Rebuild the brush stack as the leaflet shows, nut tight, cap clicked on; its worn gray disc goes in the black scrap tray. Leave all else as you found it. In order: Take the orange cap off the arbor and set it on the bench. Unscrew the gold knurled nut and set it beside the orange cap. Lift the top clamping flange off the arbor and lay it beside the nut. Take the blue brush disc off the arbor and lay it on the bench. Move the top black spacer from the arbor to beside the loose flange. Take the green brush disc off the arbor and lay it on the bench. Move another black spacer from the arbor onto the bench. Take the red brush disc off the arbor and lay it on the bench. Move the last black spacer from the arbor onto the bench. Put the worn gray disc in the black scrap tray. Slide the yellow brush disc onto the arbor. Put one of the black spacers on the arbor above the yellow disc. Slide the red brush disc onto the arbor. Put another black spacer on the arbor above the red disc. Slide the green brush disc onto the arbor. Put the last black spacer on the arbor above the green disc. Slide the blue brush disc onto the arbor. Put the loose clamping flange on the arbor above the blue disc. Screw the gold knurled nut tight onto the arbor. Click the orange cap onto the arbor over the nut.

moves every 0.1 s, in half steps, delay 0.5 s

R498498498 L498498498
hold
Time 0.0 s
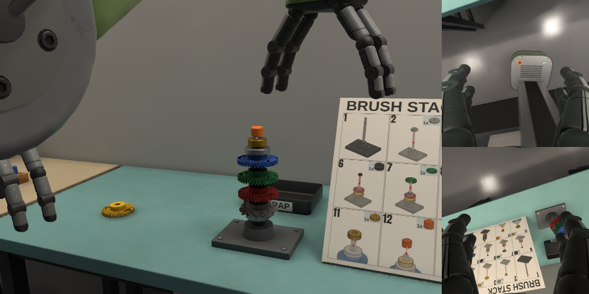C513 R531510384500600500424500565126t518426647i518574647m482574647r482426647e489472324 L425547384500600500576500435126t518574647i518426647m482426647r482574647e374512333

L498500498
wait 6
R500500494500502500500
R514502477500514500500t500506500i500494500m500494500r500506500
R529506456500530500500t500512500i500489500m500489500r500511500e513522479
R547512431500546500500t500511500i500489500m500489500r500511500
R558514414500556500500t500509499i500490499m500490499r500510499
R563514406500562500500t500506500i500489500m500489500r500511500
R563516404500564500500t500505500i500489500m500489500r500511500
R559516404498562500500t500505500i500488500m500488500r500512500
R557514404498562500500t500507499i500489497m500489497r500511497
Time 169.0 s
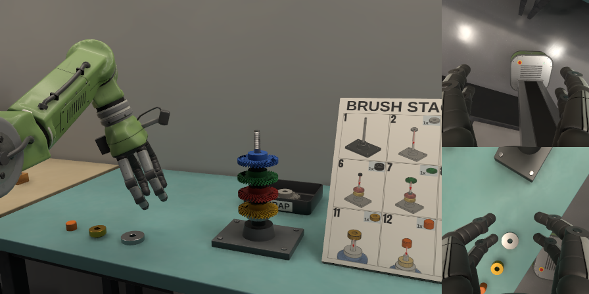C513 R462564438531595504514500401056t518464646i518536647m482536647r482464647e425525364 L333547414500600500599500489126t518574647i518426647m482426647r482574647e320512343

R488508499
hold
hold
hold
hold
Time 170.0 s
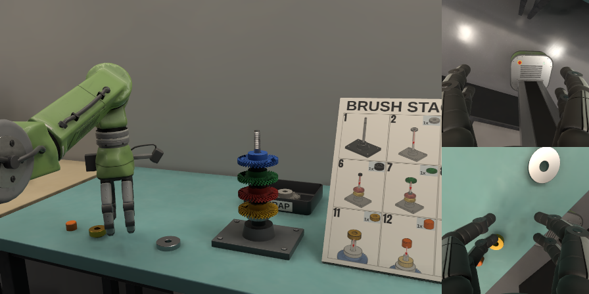C513 R447576439501600500521500402056t518464646i518536647m482536647r482464647e427526366 L333547414500600500599500489126t518574647i518426647m482426647r482574647e320512343

R552498476
R550498477500500500500
R541500481
R531500484
R517498491
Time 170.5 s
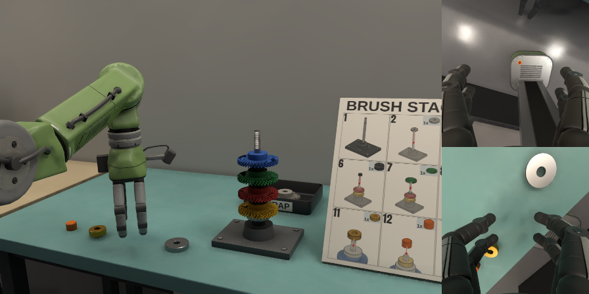C513 R455576436500600500521500402056t518464646i518536647m482536647r482464647e428526365 L333547414500600500599500489126t518574647i518426647m482426647r482574647e320512343

R504498496
R500498498
hold
R502500498
R513512493
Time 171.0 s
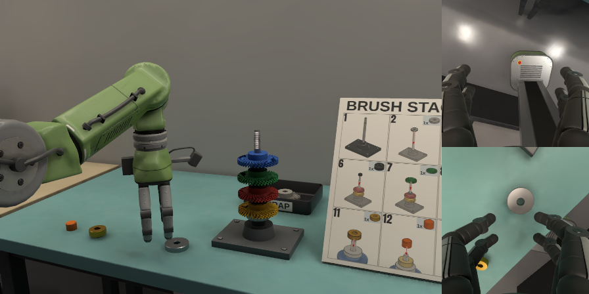C513 R466576432500600500521500402056t518464646i518536647m482536647r482464647e432526364 L333547414500600500599500489126t518574647i518426647m482426647r482574647e320512343

R521526489t500503500i500497500m500497500r500503500
R517534491t500508500i500492500m500492500r500508500
R508534497t500512500i500488500m500488500r500512500
R502522498t500512500i500488500m500488500r500512500
Rt500501499i500498499m500498499r500502499
Rt500504498i500492497m500495498r500505498
Rt500509497i500485495m500490496r500510496
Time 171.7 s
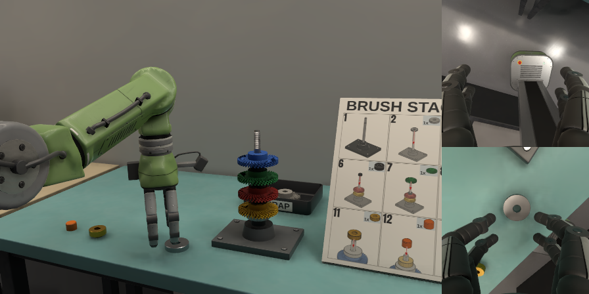C513 R469579430500600500520500402055t518464646i518535647m482536647r482464647e433527363 L333547414500600500599500489126t518574647i518426647m482426647r482574647e320512343

Rt500511497i500483495m500488496r500512496
Rt500513497i500482495m500489497r500511497
R498494498t500513497
R500478498
R502456498i500481495r500501500
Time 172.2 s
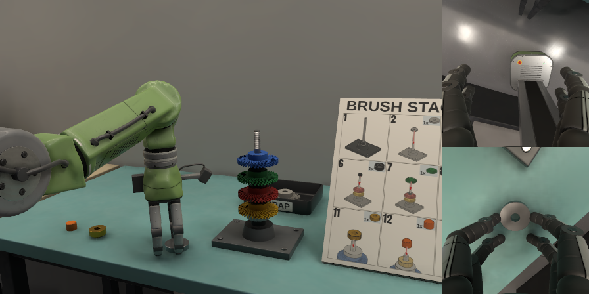C513 R470584430500600500521500402039t518472646i518528646m482523645r482477645e433529363 L333547414500600500599500489126t518574647i518426647m482426647r482574647e320512343

R508438499500498500500
R514426499
R526418502500494500500
R536414502500492500500
R540414503500492500500
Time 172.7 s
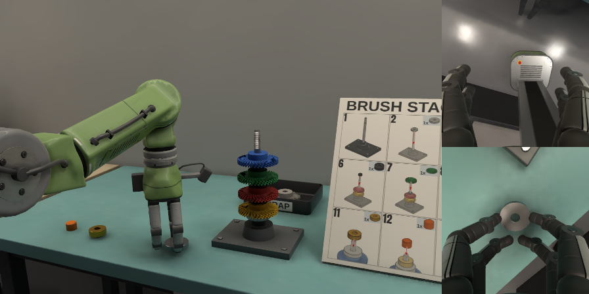C513 R470583430500600500521500402038t518473646i518527646m482511642r482489642e433528363 L333547414500600500599500489126t518574647i518426647m482426647r482574647e320512343

R540416501500490500500
R542414501500490500500
R542414501498492500500
R542414501498492500500
R544416501500490500500
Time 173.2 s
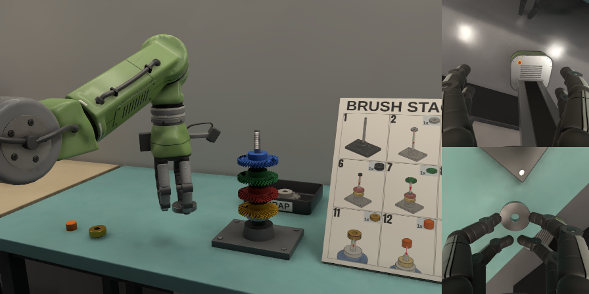C513 R476563431500600501524501403038t518473647i518527646m482510642r482489642e437519366 L333547414500600500599500489126t518574647i518426647m482426647r482574647e320512343

R552422502500488500500
R560430502500488498500
R572450503500486498500e545444521
R576474503500484498500e549462521
R556500502502488498500e535490514
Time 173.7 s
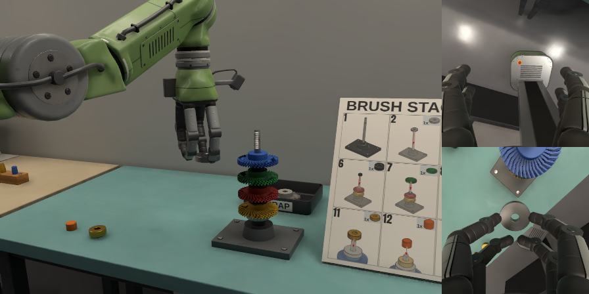C513 R488540431500600500533500406038t518473647i518527646m482510642r482489642e444502372 L333547414500600500599500489126t518574647i518426647m482426647r482574647e320512343

R528520500502492498500
R510516499
hold
hold
hold
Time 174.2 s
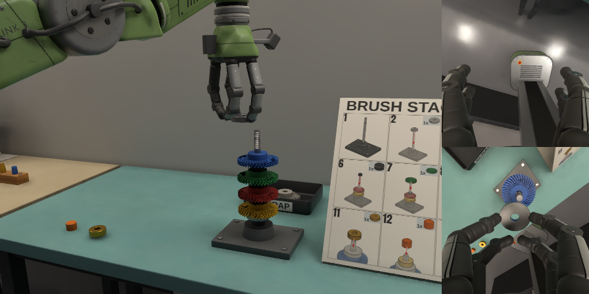C513 R506525433500600500545500410038t518473647i518527646m482510642r482489642e456485379 L333547414500600500599500489126t518574647i518426647m482426647r482574647e320512343

hold
R498498498
R498500498
R496502496
R496504496
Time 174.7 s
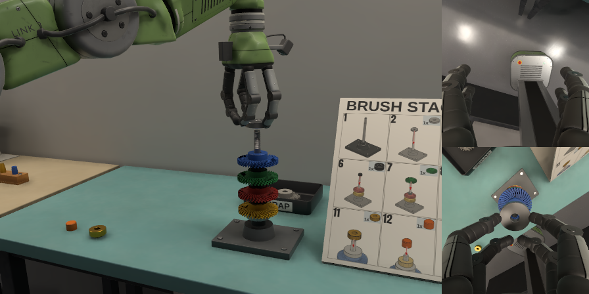C513 R510528433500600500548500412038t518473647i518527646m482510642r482489642e458487379 L333547414500600500599500489126t518574647i518426647m482426647r482574647e320512343

R496504498
R498508498
R498508498
R498506498
Rt500514496i500482495
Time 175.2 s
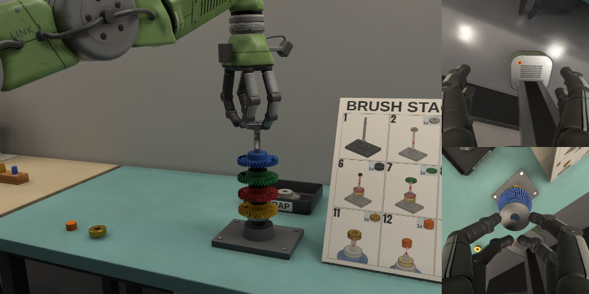C513 R510529433500600500548500412038t518473647i518527646m482510642r482489642e458488379 L333547414500600500599500489126t518574647i518426647m482426647r482574647e320512343

hold
hold
hold
hold
R496496496
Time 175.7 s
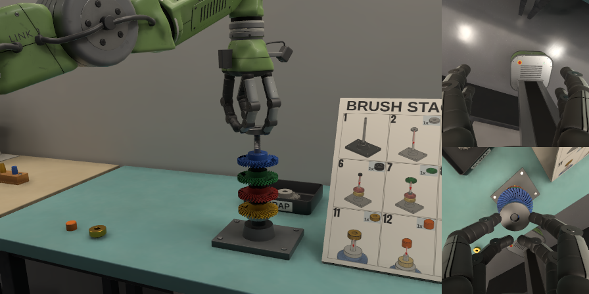C513 R510531433500600500548500412038t518473647i518527646m482510642r482489642e458490379 L333547414500600500599500489126t518574647i518426647m482426647r482574647e320512343

hold
R498496498
hold
hold
R496508498
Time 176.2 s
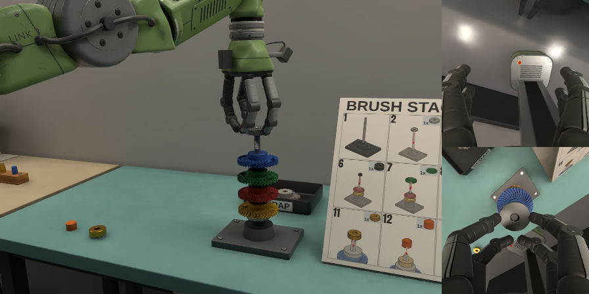C513 R510531433500600500548500412038t518473647i518527646m482510642r482489642e458490379 L333547414500600500599500489126t518574647i518426647m482426647r482574647e320512343

R496520498
R498530498
R498532498500500500500t500510497i500487497
R498530496t500503499i500495499
R498520498t500499500i500501500m500501500r500499500
